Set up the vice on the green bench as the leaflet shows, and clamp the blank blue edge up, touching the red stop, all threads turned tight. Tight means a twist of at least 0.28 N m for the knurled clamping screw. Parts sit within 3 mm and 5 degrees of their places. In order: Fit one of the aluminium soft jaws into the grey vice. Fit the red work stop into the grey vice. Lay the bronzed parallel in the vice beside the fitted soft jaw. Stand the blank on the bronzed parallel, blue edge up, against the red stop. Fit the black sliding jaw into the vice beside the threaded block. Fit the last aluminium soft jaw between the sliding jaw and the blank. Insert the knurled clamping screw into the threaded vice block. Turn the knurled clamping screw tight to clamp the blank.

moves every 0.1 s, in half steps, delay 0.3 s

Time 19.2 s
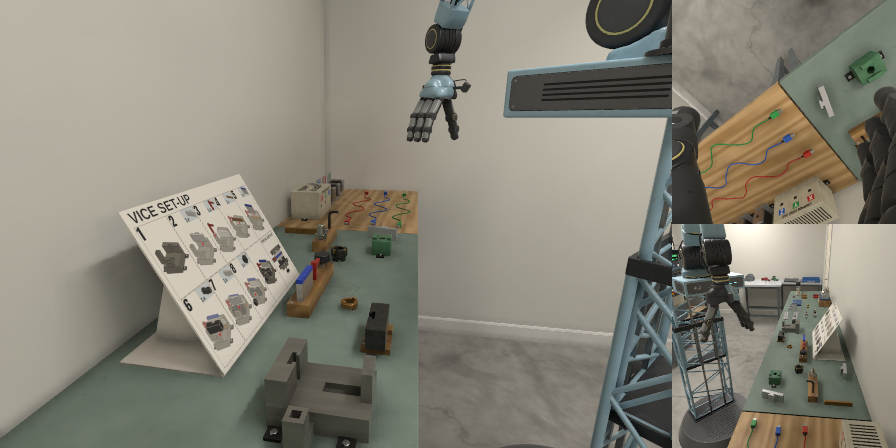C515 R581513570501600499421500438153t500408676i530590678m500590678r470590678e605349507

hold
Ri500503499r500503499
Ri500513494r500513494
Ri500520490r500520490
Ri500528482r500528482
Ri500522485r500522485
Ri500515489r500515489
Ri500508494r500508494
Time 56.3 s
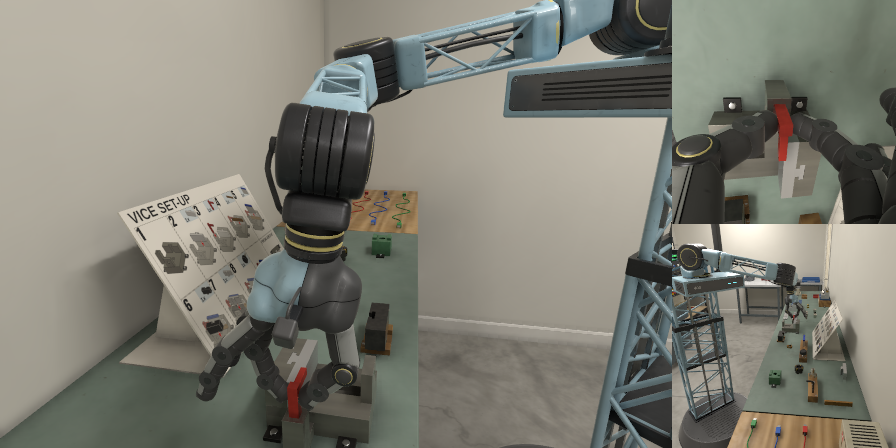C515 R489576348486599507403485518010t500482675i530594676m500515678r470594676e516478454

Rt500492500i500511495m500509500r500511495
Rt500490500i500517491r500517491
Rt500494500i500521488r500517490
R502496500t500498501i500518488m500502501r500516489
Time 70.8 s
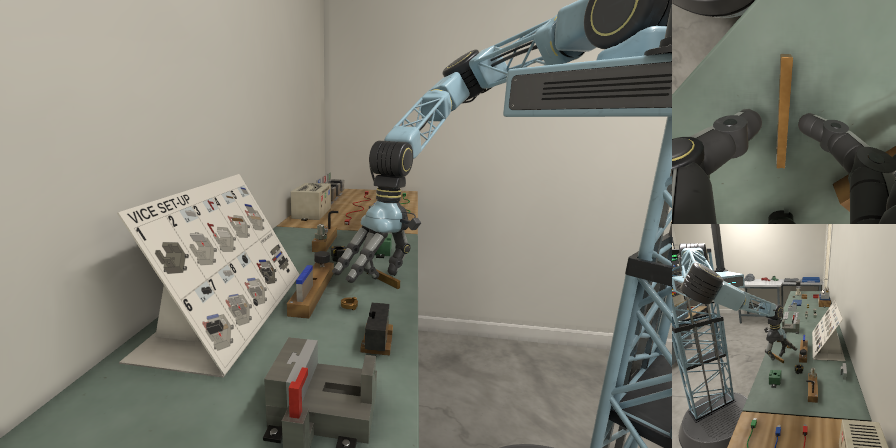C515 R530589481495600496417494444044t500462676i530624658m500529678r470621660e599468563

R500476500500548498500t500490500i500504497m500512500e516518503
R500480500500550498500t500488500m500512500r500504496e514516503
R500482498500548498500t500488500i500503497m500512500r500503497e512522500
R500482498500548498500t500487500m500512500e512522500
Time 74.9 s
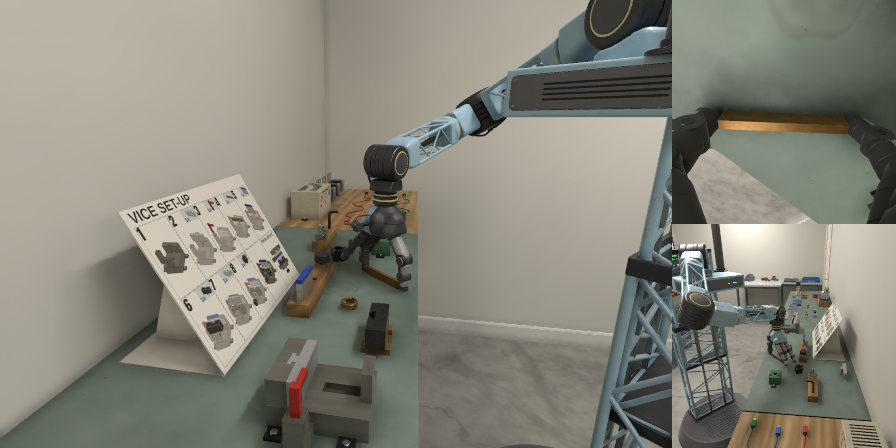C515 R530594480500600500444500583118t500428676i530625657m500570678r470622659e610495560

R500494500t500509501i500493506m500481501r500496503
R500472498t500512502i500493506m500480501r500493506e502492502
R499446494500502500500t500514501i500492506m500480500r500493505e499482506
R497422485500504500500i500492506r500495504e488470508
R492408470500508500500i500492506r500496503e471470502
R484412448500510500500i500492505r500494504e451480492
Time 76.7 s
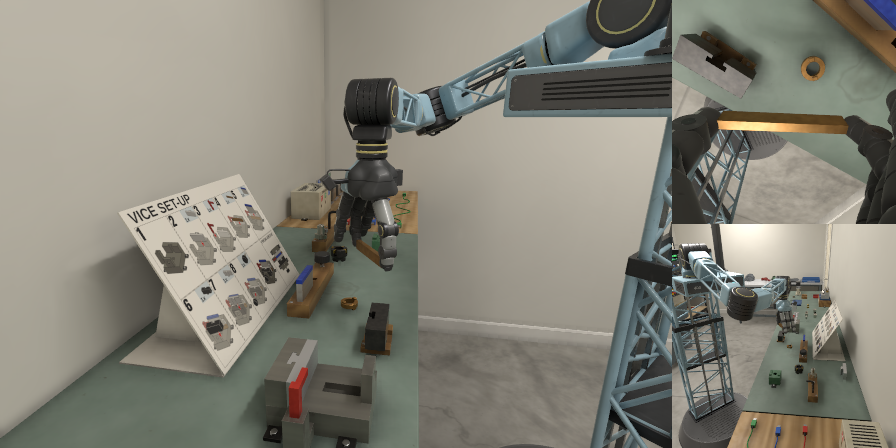C515 R516562430500600501468499595115t500429676i530600675m500567678r470607671e561497534

R473496399500514502500e428490421
R473500399498512502500e441510415
R473500401498512502500e446510412
R473502399500514502500e444492412
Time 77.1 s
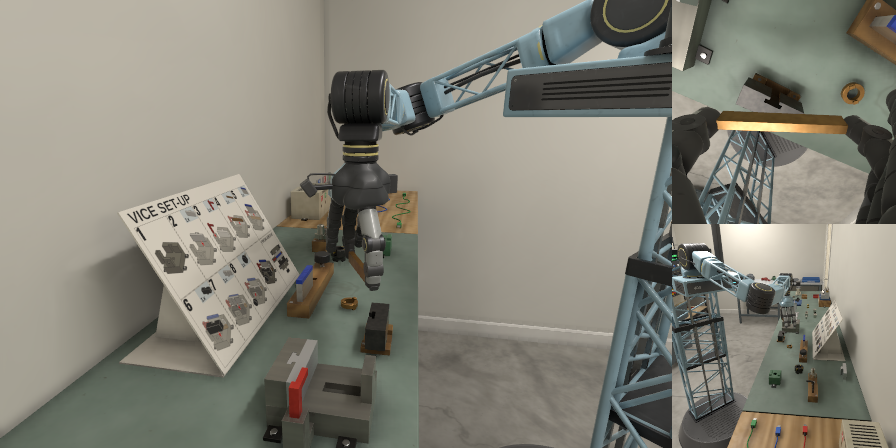C515 R510561408500600501479499598115t500429676i530600675m500566678r470607671e543494516

R473508399500512502500
R472520403498510502500e452484411
R475534409498510502500e461488419
R479556431498510502500e470490433
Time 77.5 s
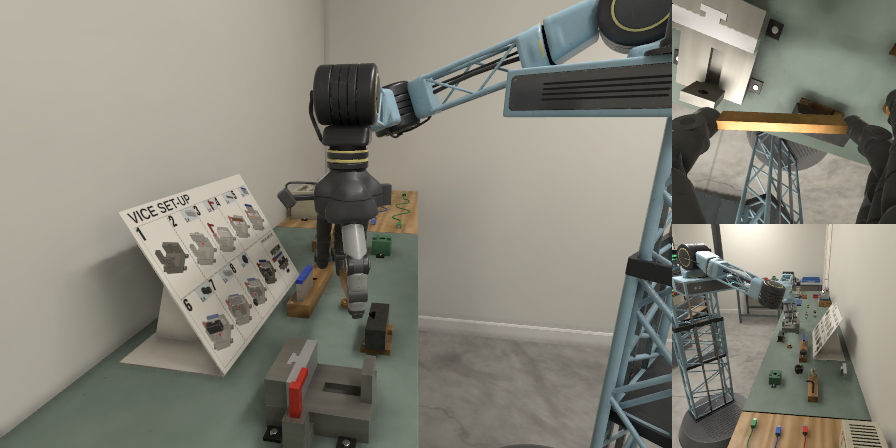C515 R503562384500600501490499599115t500429676i530600675m500566678r470607671e531493496

R487576455498508502500e483498452
R492576480e493502474
R498560498e498502489
R501534504
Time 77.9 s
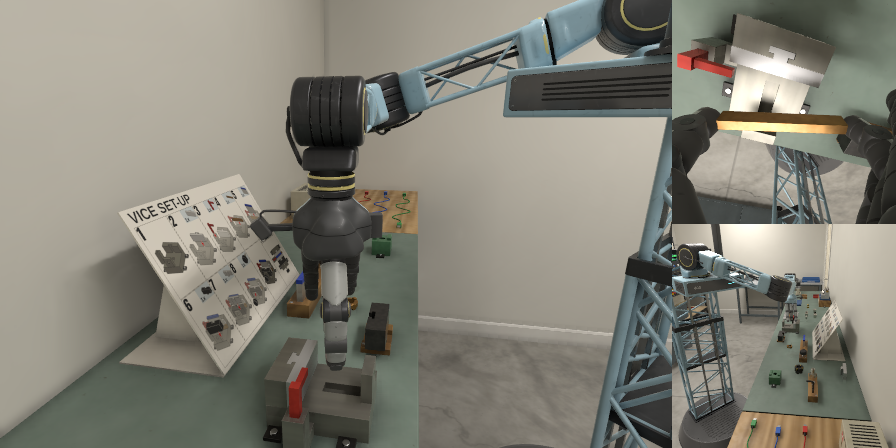C515 R499574368501600501497499600115t500429676i530600675m500566678r470607671e524491480

hold
R500500502
hold
hold
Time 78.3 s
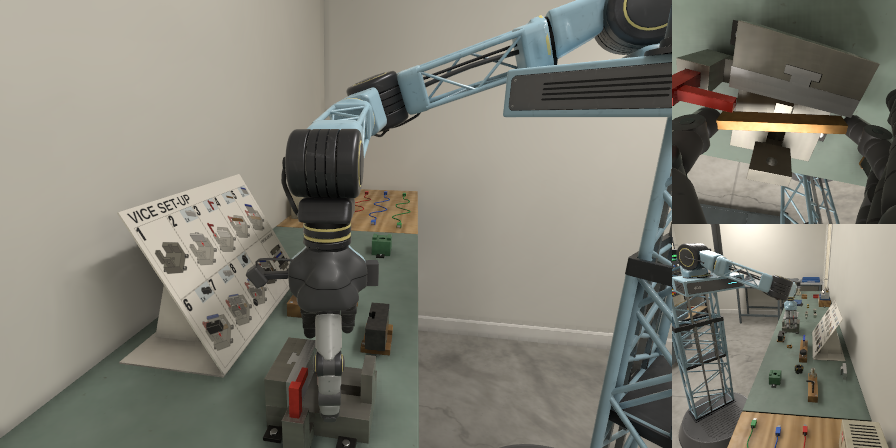C515 R499583367500600500497500600115t500429676i530600675m500566678r470607671e524492479

R498500502
R494502501
R492504500502500500500
R492504500
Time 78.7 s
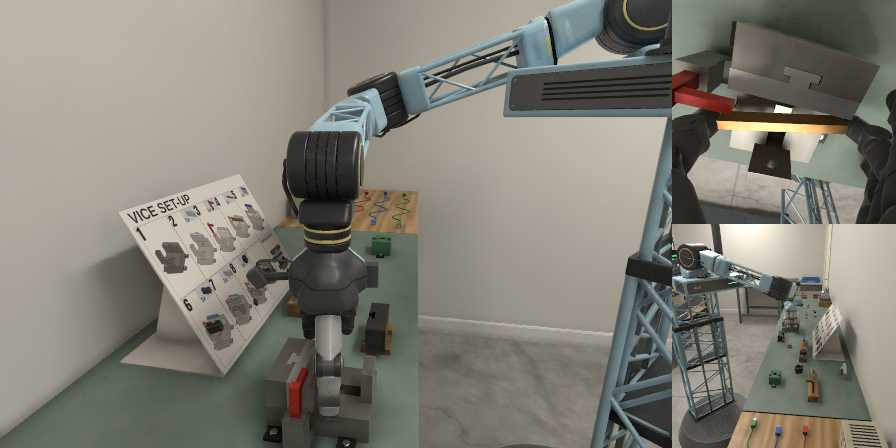C515 R498583368500600500497500600115t500429676i530600675m500566678r470607671e524492479

R493504503
R493504503500498500500
R496506501
R498506500
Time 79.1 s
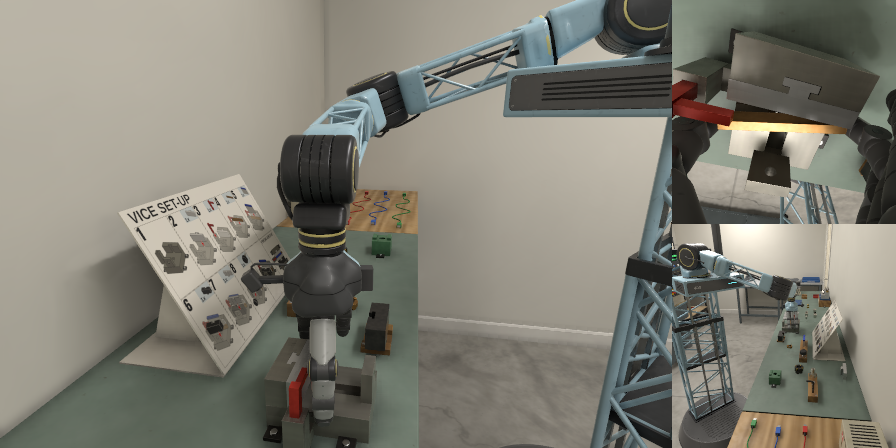C515 R497584368500600501497499600115t500429676i530600675m500566678r470607671e524492478

R502504502
R502500502
hold
hold
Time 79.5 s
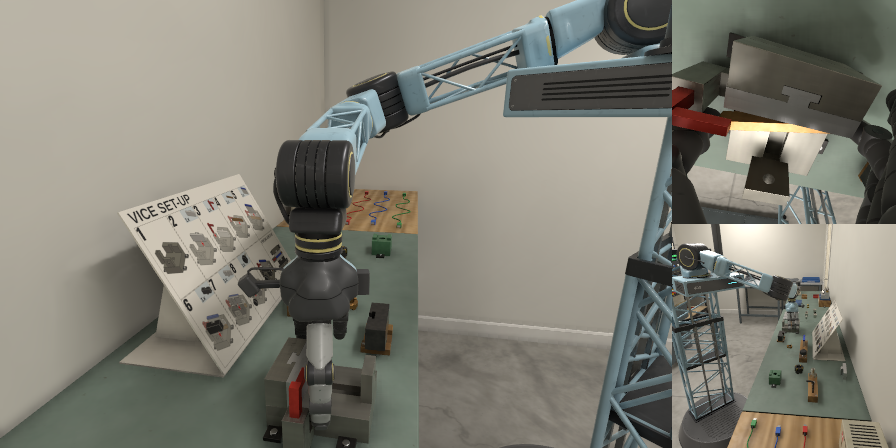C515 R496585368500600501496499600115t500429676i530600675m500566678r470607671e524492478

R500502500t500507501m500490501
Rt500499500m500499500r500501500
Rm500501500
Rt500499500
Rm500501500r500501500
Rt500499500
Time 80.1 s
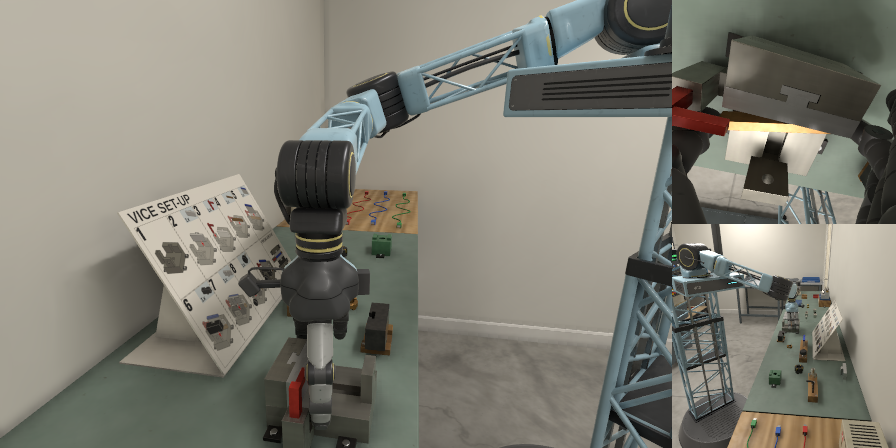C515 R496585368500600501496499600117t500428676i530600675m500568678r470607671e524492478

Rt500498500m500502500
Rt500498501r500499501
R502500500
R513498498500500508500t500498500i500512493m500504500r500508494
R517498497500500512500i500515491m500504500e504504511
R513496498498500510500i500514491m500504500r500507495
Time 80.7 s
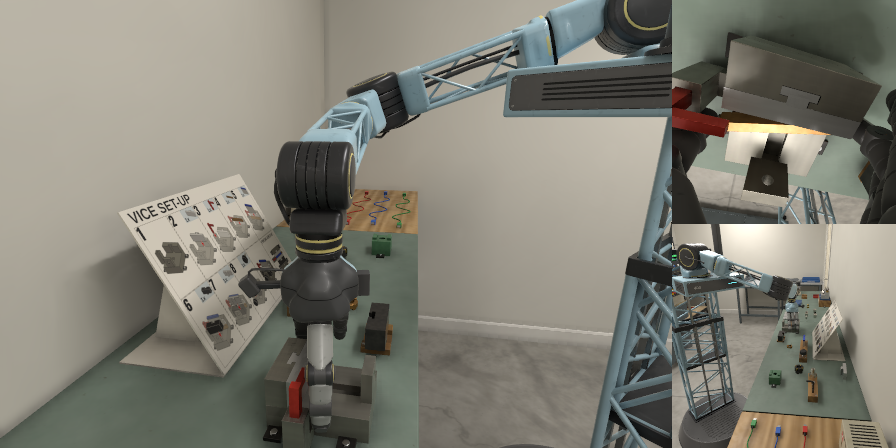C515 R496586368500600501496499600122t500425676i530600675m500570678r470608671e524492478

Ri500509494r500513489
R500500500500500500500i500506495r500512490
Ri500506495r500509493
Ri500508493r500508493
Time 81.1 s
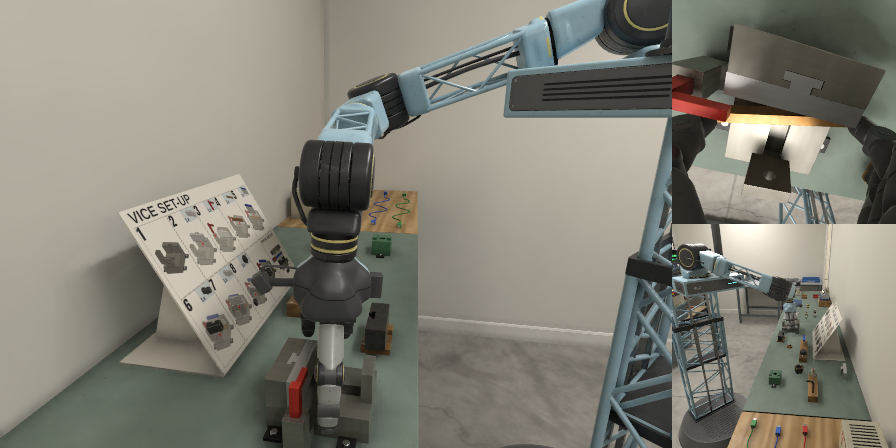C515 R498585368494600500496500600127t500424676i530614666m500574678r470612668e524493480

Ri500507494r500507493
Rr500504496
Rr500502498
hold
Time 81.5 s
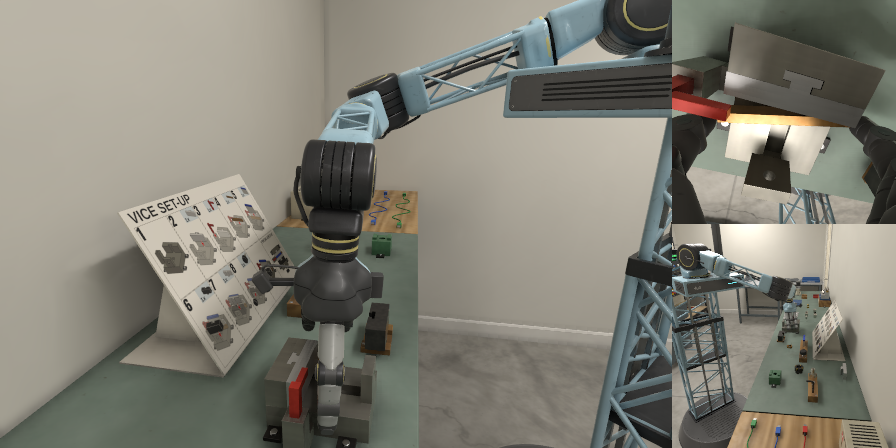C515 R498585368494600500496500600128t500423676i530622659m500574678r470623659e524493479

hold
R510496500500490498500
R518494500501480494500
R522494500502478492500
R522496502502478492500
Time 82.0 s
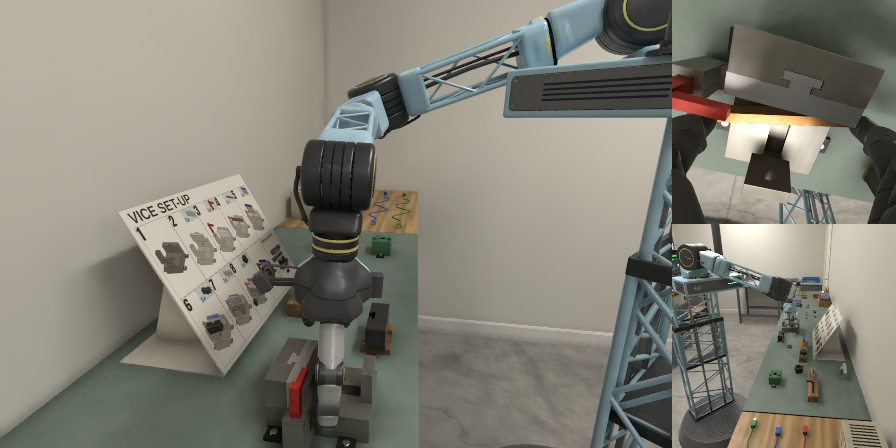C515 R499585367495600500494499600128t500423676i530625657m500574678r470625657e524492479

R522496502501478494500e500496502
R520494500501478494500e500496502
R515496499
R504498501500496498500
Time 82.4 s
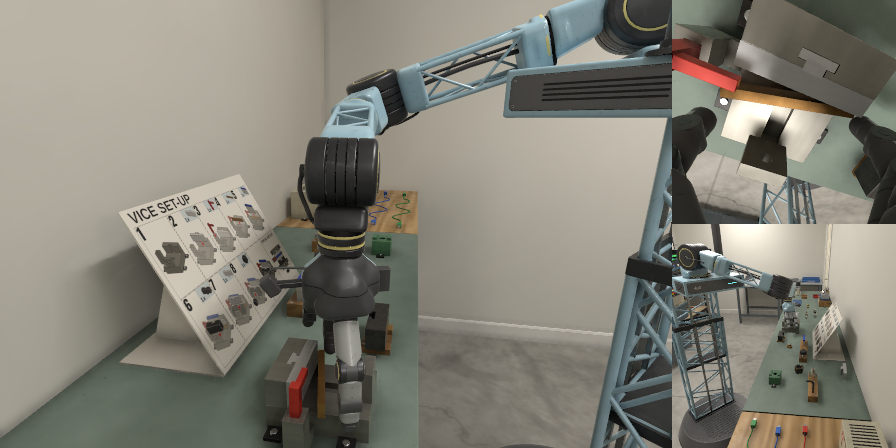C515 R503584368499600501479499598128t500423676i530625657m500574678r470625657e523490479

hold
hold
hold
Re489468494
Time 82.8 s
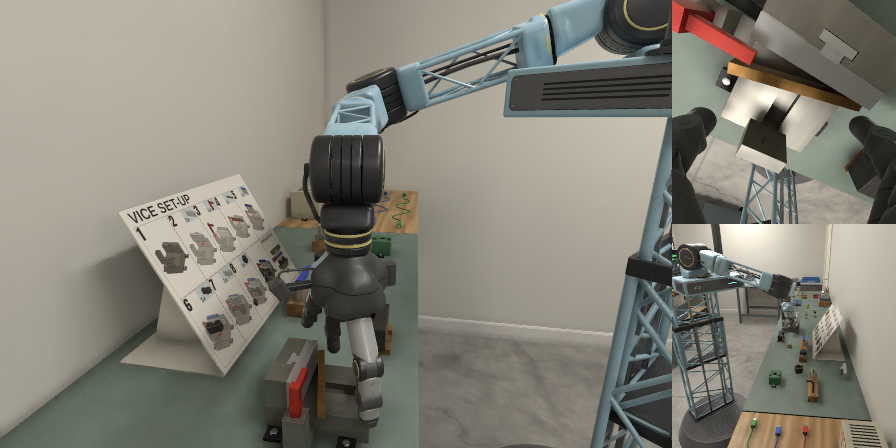C515 R505584368501600501471499596128t500423676i530625657m500574678r470625657e523490479

R500500498e478436488
Re475422481
Re478420479
Re479418473
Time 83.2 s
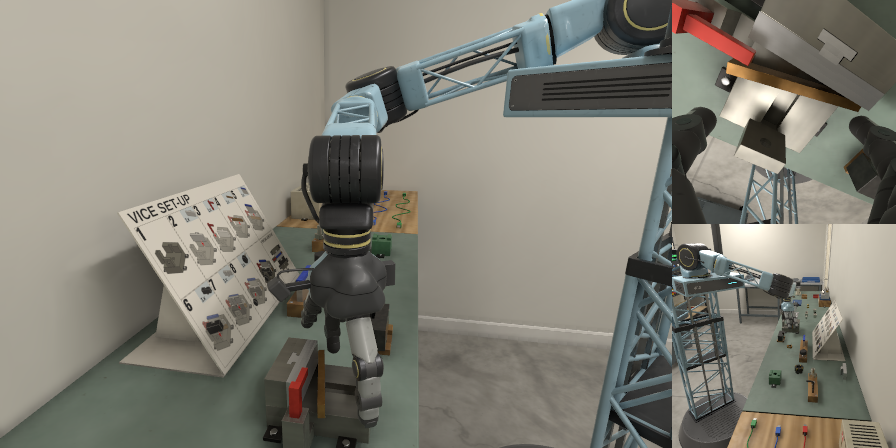C515 R505584368501600501471499596128t500423676i530625657m500574678r470625657e521483478

Re483424474
Re485424471
Re487420463
Re489424461
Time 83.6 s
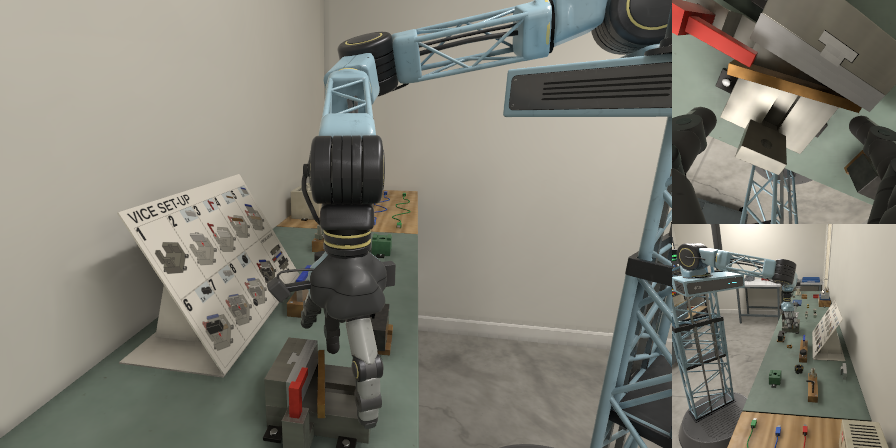C515 R505584368501600501471499596128t500423676i530625657m500574678r470625657e516467472

hold
Re495432454
R502500500e496418440
Re499422441
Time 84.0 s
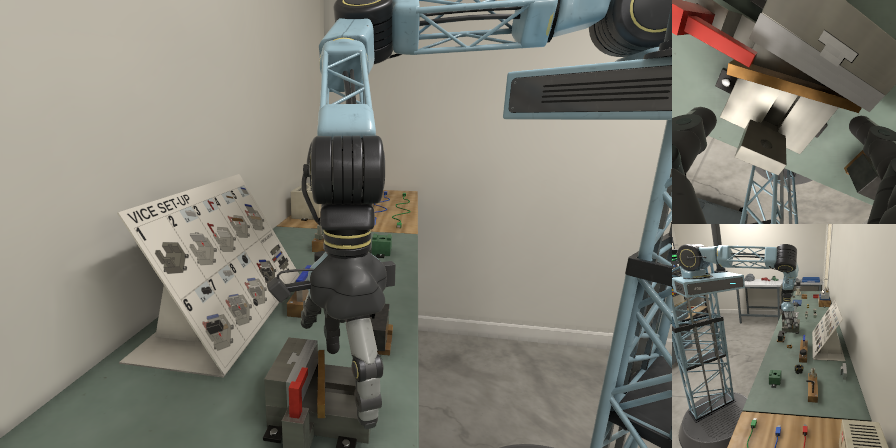C515 R505584368501600501471499596128t500423676i530625657m500574678r470625657e514453465

Re503440452
R498496502e506438450
Re507442444
R500498498500500500500e509446445
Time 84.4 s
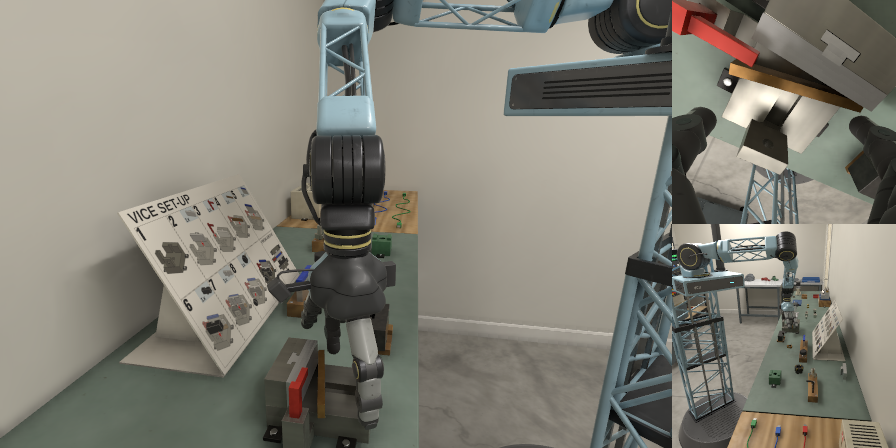C515 R506584368501600501471499596128t500423676i530625657m500574678r470625657e514437453

Re511452445
Re512454447
Re513458443
Re515460444
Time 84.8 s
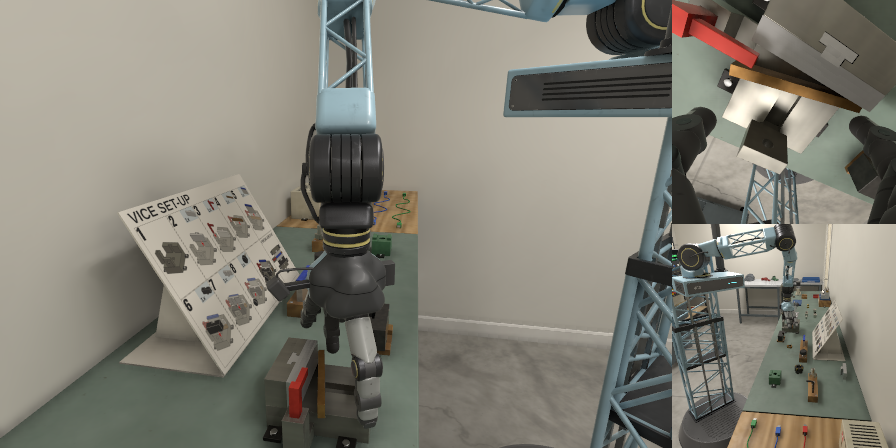C515 R505584368501600501471500596128t500423676i530625657m500574678r470625657e516426441

Re517462444
R500498500e517468446
Re516474448
Re518476451
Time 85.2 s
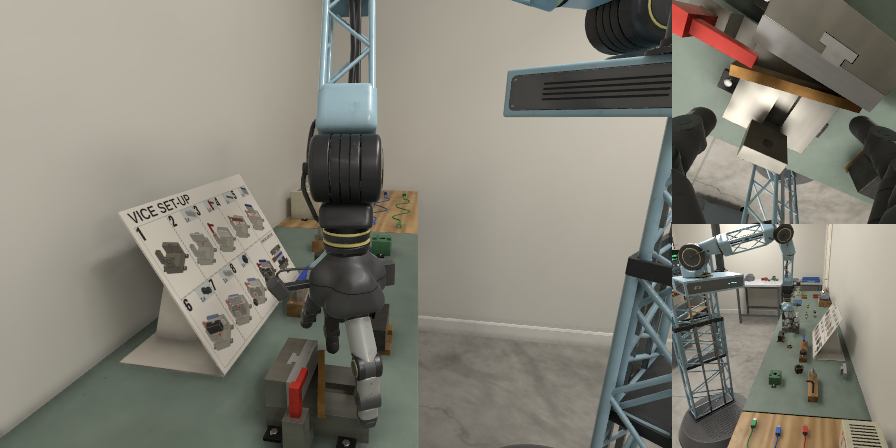C515 R505584368502600501471500596128t500423676i530625657m500574678r470625657e519417429

Re518478451
Re518480452
R500498498e517484456
Re519484457
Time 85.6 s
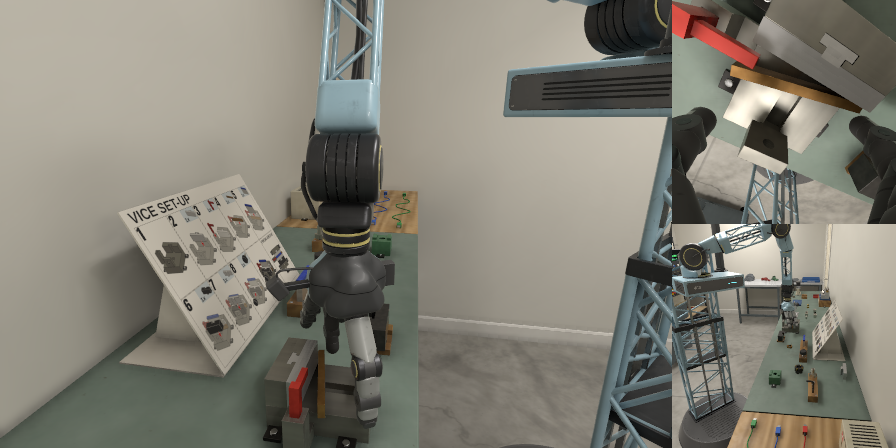C515 R505584368502600501471500596128t500423676i530625657m500574678r470625657e523412419

Re518486461
Re518486463
Re515490464
Re514492468
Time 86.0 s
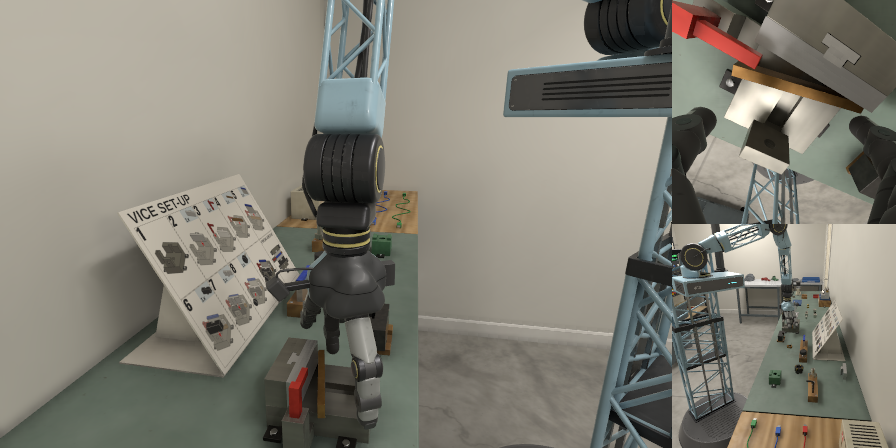C515 R505584368502600501471500596128t500423676i530625657m500574678r470625657e526409410

Re514494470
R500500502500500502500e516492469
Re514494472
hold
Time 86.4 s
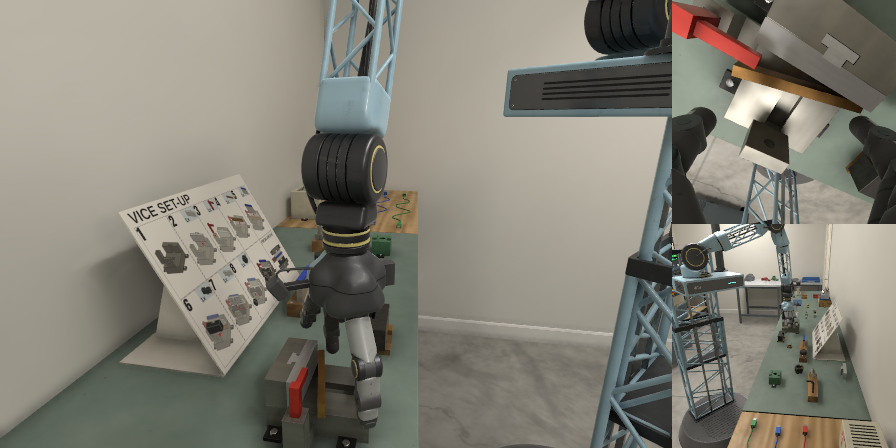C515 R505584368502600501471499596128t500423676i530625657m500574678r470625657e529407403

hold
hold
hold
Re503498496
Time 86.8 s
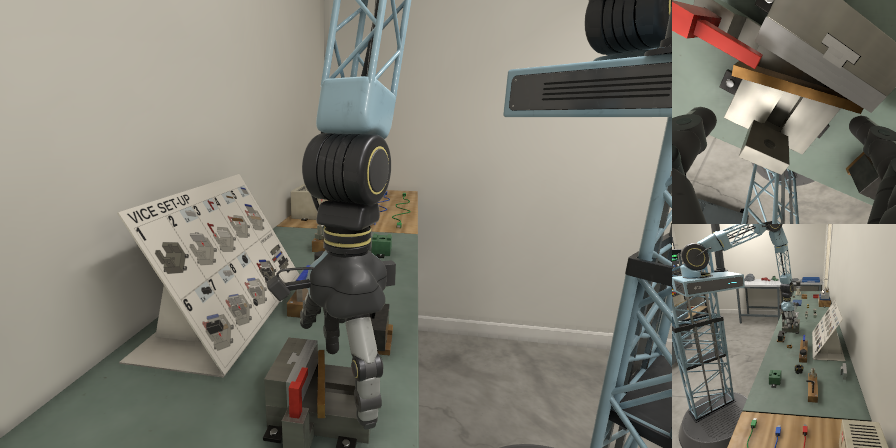C515 R505584368501600501471499596128t500423676i530625657m500574678r470625657e531406400

Re507498487
Re511498478
Re514496472
R502500498e514500472
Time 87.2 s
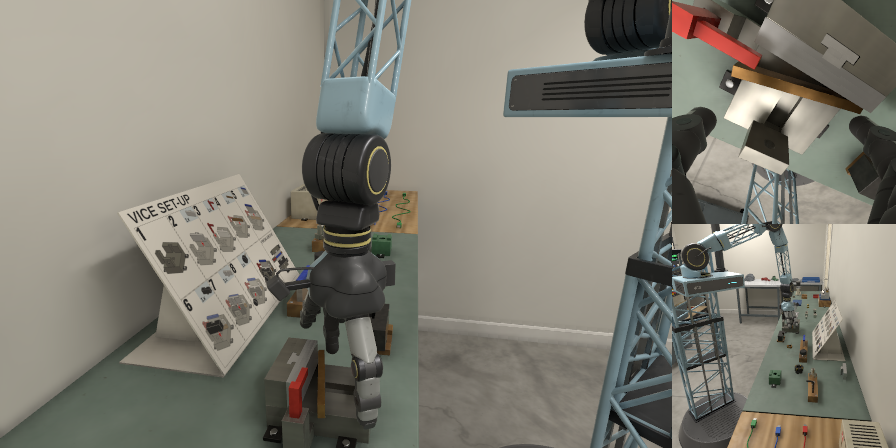C515 R505584368501600501471499596128t500423676i530625657m500574678r470625657e532406399

Re516498472
Re516498472
Re513500474
Re515496474
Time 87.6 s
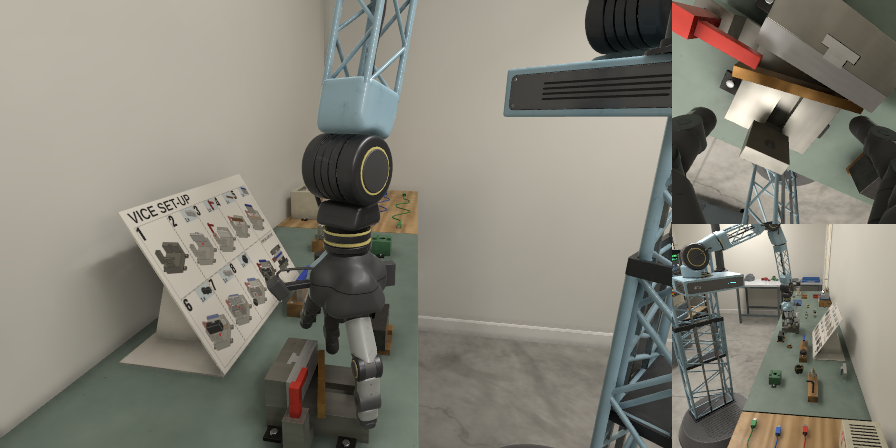C515 R505584368501600501471499596128t500423676i530625657m500574678r470625657e535405393

Re515498474
Re515500474
Re515498476
Re515500474
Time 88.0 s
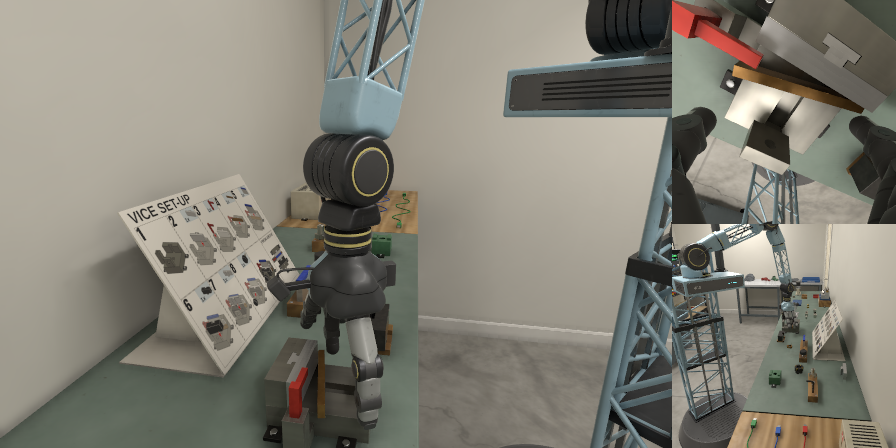C515 R505584368501600501471500596128t500423676i530625657m500574678r470625657e537405388

Re515502474
Re515502474
Re515502474
R500498500e515504474
